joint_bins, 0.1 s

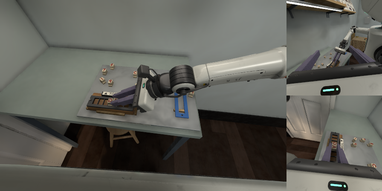R joints 95 27 -112 115 -108 16 11, 390 124 73, 10 81 -58, 100 -7 7, 21. L joints -13 46 81 133 -42 89 -13, 253 290 347, 55 -81 -18, -82 -57 6, 128. Torso joints 284. Base. Camera 143 4 444, 59 3 -80, 5 -100 0

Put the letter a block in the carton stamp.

134 124 123 126 139 127 124 0 128 128 128 128 128 128 128 255 128 128 128 128
